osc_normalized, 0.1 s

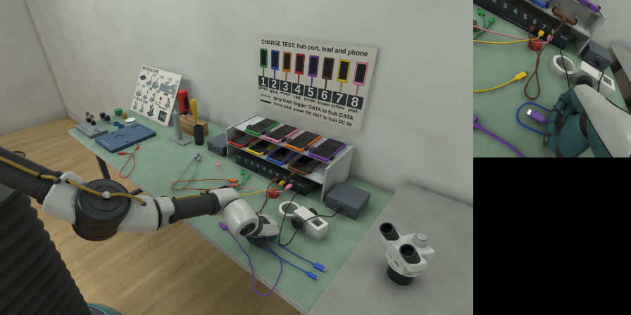R 341 -719 754, 10 15 -98, 82 -58 0, 0, tips 18 37 107, 20 50 108, 7 44 66, -10 42 58, -22 41 53. Base. Camera -268 -853 1442, 81 26 -52, 28 -96 -4

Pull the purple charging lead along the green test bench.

[-0.004, -0.013, -0.006, 0.000, 0.000, 0.000, 1.00, 0.000, -0.011, 0.003, -0.003, 0.025, 0.006, 0.000, -0.003, 0.014, 0.000, -0.010, 0.012, -0.004, 0.003, 0.010, 0.000, 0.000, 0.000]
